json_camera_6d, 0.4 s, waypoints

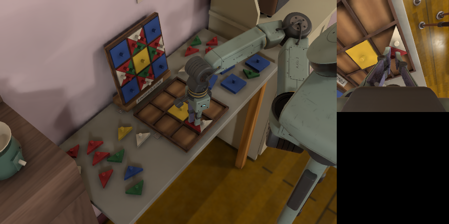R 99 26 1370, 2 63 77, 42 70 -58, 10. Base. Camera 1133, -1 -63 -77
{"arm": {"position": [0.099, 0.026, 1.370], "rotation": [0.907, -0.334, 0.255, 0.420, 0.698, -0.580], "gripper": 0.010}, "base": [0.000, 0.000, 0.000]}

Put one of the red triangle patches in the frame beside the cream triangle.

{"arm": {"position": [0.100, 0.029, 1.376], "rotation": [0.907, -0.334, 0.256, 0.421, 0.698, -0.580], "gripper": 0.000}, "base": [0.000, 0.000, 0.000]}
